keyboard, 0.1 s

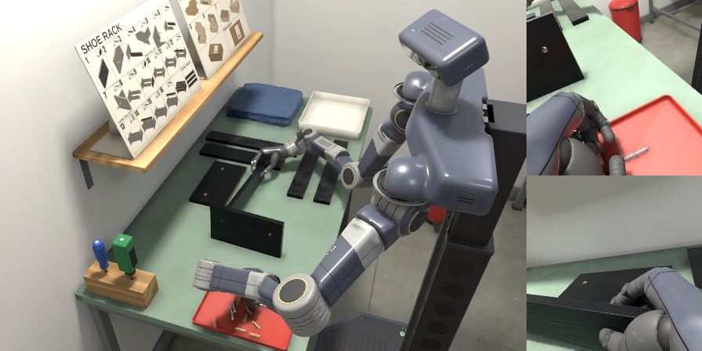R -9 1045 1341, -42 54 -73, -90 -23 36, 9, tips 17 39 123, 20 64 125, 4 61 125, -12 59 121, -28 59 110. L 0 1063 792, 34 93 -15, -40 0 -92, 7, tips 18 -31 106, 18 -63 108, 6 -44 74, -10 -40 66, -21 -39 60. Base. Camera 1093, 0 62 79, 100 0 0

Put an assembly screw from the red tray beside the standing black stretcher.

R> x9
